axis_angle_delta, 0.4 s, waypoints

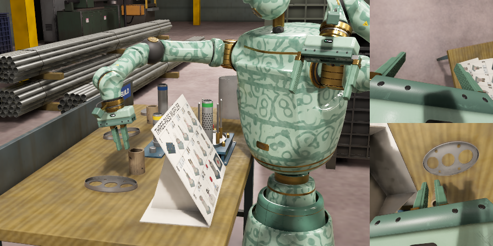R 610 -163 131, -12 13 -98, 66 -73 -18, 16. L 442 448 388, 50 16 -85, 30 -95 0, 110. Base. Camera 1253 1089 602, -55 -79 -28, -81 58 -1

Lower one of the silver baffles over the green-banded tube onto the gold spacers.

right position: -1.4 4.7 -7.2; rotation: -0.07 -0.49 -0.87 0.7
left position: 0.0 0.0 0.0
base: 0.0 0.0 0.0
